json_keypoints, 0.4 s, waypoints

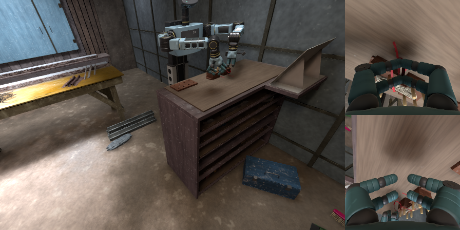R 567 -126 989, 0 26 -97, -86 -49 -13, 16, tips 19 -16 109, 19 16 109, -19 16 109, -19 -16 109. L 497 92 965, -1 0 -100, 54 -84 -1, 0, tips 19 3 110, 19 -6 110, -19 -5 109, -19 5 109. Base. Camera 1291 -927 1403, -71 41 -57, 54 83 -8
{"right": {"points": [567.7, -156.5, 1104.7, 582.4, -116.8, 991.0, 551.8, -134.3, 986.5], "thumb": [18.6, -15.7, 109.0], "index": [18.6, 16.1, 108.6], "middle": [-18.6, 15.8, 109.0], "ring": [-18.6, -16.0, 108.6]}, "left": {"points": [498.2, 91.7, 1084.8, 502.9, 83.6, 964.7, 492.1, 100.5, 964.8], "thumb": [18.6, 2.9, 109.5], "index": [18.6, -6.0, 110.0], "middle": [-18.6, -5.1, 109.4], "ring": [-18.6, 4.8, 109.4]}, "base": [0.0, 0.0, 0.000]}

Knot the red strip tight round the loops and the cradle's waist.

{"right": {"points": [567.7, -156.8, 1104.6, 582.6, -116.9, 991.0, 551.7, -134.6, 986.4], "thumb": [18.6, -15.8, 109.1], "index": [18.6, 16.4, 108.8], "middle": [-18.6, 16.4, 109.1], "ring": [-18.6, -16.3, 108.8]}, "left": {"points": [489.6, 44.8, 1057.6, 489.8, 34.6, 937.7, 488.5, 54.5, 937.6], "thumb": [18.6, -11.5, 95.8], "index": [18.6, 14.5, 88.4], "middle": [-18.6, 14.6, 88.3], "ring": [-18.6, -14.8, 88.3]}, "base": [0.0, 0.1, 0.000]}
